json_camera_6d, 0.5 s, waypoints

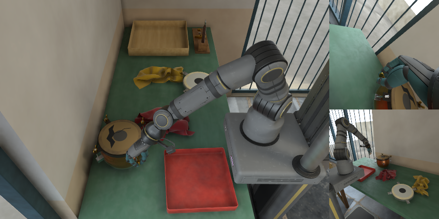R -90 186 855, 1 68 73, -95 24 -20, 5, tips 13 29 104, 18 46 105, 4 49 105. Base. Camera 945, 0 -69 -73
{"arm": {"position": [-0.090, 0.186, 0.855], "rotation": [0.312, 0.689, -0.654, -0.950, 0.236, -0.205], "gripper": 0.005, "thumb": [0.013, 0.029, 0.104], "index": [0.018, 0.046, 0.105], "middle": [0.004, 0.049, 0.105]}, "base": [0.000, 0.000, 0.000]}

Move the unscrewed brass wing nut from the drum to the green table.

{"arm": {"position": [-0.084, 0.293, 0.925], "rotation": [-0.304, 0.694, -0.652, -0.953, -0.222, 0.208], "gripper": 0.000, "thumb": [0.013, 0.038, 0.101], "index": [0.018, 0.043, 0.104], "middle": [0.004, 0.044, 0.103]}, "base": [0.000, 0.000, 0.000]}
